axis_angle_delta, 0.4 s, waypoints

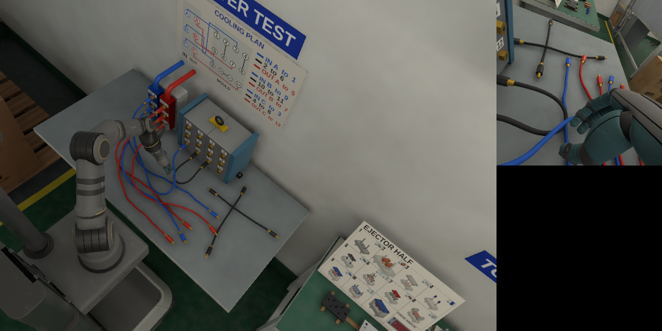R 465 101 103, 34 1 -94, -41 -90 -16, 23, tips 13 21 104, 18 57 105, 4 58 105. Base. Camera -75 -430 1392, 50 19 -84, 61 -77 19

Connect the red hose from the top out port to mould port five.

position: -8.6 -7.2 -0.3; rotation: -0.13 0.17 -0.98 32.0; thumb: 0.0 0.0 0.0
base: 0.0 0.0 0.0
